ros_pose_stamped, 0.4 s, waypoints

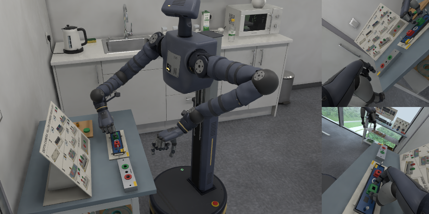R 461 -31 47, -25 7 -97, 28 96 0, 10, tips 15 29 124, 15 62 125, 6 45 62, -10 42 56, -22 42 51. L 379 329 122, 31 10 -94, -90 36 -26, 43, tips 15 -7 124, 15 -86 125, 6 -43 75, -10 -40 66, -21 -39 60. Base. Camera 873 1213 897, -43 -77 -48, -87 50 -2
right_pose: {position: {x: 0.4613, y: -0.0315, z: 0.0475}, orientation: {x: -0.140, y: -0.981, z: -0.016, w: 0.130}}
right_gripper: {position: 0.0095}
right_thumb: {thumb_x: 0.0150, thumb_y: 0.0290, thumb_z: 0.1240}
right_index: {index_x: 0.0153, index_y: 0.0623, index_z: 0.1253}
right_middle: {middle_x: 0.0065, middle_y: 0.0448, middle_z: 0.0622}
right_ring: {ring_x: -0.0105, ring_y: 0.0422, ring_z: 0.0564}
right_little: {little_x: -0.0219, little_y: 0.0417, little_z: 0.0514}
left_pose: {position: {x: 0.3788, y: 0.3294, z: 0.1220}, orientation: {x: -0.566, y: 0.808, z: -0.048, w: 0.160}}
left_gripper: {position: 0.0425}
left_thumb: {thumb_x: 0.0147, thumb_y: -0.0073, thumb_z: 0.1245}
left_index: {index_x: 0.0152, index_y: -0.0864, index_z: 0.1255}
left_middle: {middle_x: 0.0060, middle_y: -0.0433, middle_z: 0.0746}
left_ring: {ring_x: -0.0095, ring_y: -0.0402, ring_z: 0.0657}
left_little: {little_x: -0.0213, little_y: -0.0392, little_z: 0.0596}
base: {forward: 0.0000, left: 0.0000, turn_left: 0.000}

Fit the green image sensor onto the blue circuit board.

right_pose: {position: {x: 0.4618, y: -0.0310, z: 0.0457}, orientation: {x: -0.140, y: -0.981, z: -0.016, w: 0.130}}
right_gripper: {position: 0.0000}
right_thumb: {thumb_x: 0.0163, thumb_y: 0.0464, thumb_z: 0.1183}
right_index: {index_x: 0.0181, index_y: 0.0444, index_z: 0.1192}
right_ring: {ring_x: -0.0107, ring_y: 0.0424, ring_z: 0.0561}
right_little: {little_x: -0.0215, little_y: 0.0416, little_z: 0.0513}
left_pose: {position: {x: 0.3788, y: 0.3296, z: 0.1219}, orientation: {x: -0.566, y: 0.808, z: -0.048, w: 0.160}}
left_gripper: {position: 0.0427}
left_thumb: {thumb_x: 0.0147, thumb_y: -0.0074, thumb_z: 0.1245}
left_index: {index_x: 0.0152, index_y: -0.0862, index_z: 0.1255}
left_ring: {ring_x: -0.0095, ring_y: -0.0402, ring_z: 0.0658}
left_little: {little_x: -0.0212, little_y: -0.0392, little_z: 0.0597}
base: {forward: 0.0001, left: 0.0000, turn_left: -0.001}
